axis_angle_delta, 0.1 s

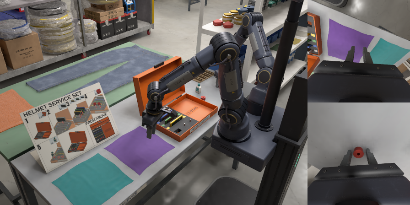R 432 -389 16, 9 -5 -99, 45 89 -1, 44. L 300 483 182, 10 3 -99, -24 97 0, 25. Base. Camera -356 1205 976, 56 -63 -54, -75 -66 0

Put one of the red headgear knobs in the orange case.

right position: 0.0 -0.1 -0.1; gripper: 0.4
left position: 0.0 0.0 0.0
base: 0.0 0.0 0.0
